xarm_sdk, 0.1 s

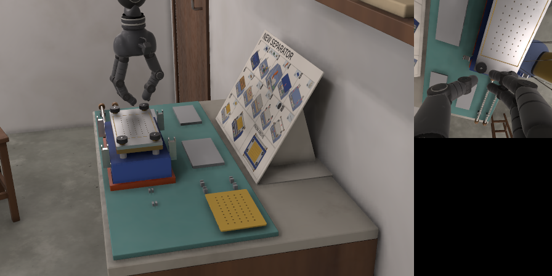R 640 143 146, -1 0 -100, -96 -28 1, 20, tips 0 -22 177, 15 21 178, -15 20 178. Base. Camera 577 -1287 650, 15 90 -41, 98 -18 -2
arm.set_servo_cartesian([640.4, 143.3, 146.4, 179.6, 0.1, -73.7])
arm.set_gripper_position(114)
arm.move_thumb(0.0, -22.0, 176.6)
arm.move_index(15.2, 21.4, 178.2)
arm.move_middle(-15.2, 20.4, 178.3)
base.move(0.0, 0.0, 0.0)

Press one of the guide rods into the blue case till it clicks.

arm.set_servo_cartesian([613.1, 181.8, 126.3, 179.5, 0.1, -77.2])
arm.set_gripper_position(85)
arm.move_thumb(0.0, -21.0, 176.6)
arm.move_index(15.2, 20.3, 178.2)
arm.move_middle(-15.2, 19.4, 178.3)
base.move(0.0, -0.1, 0.0)
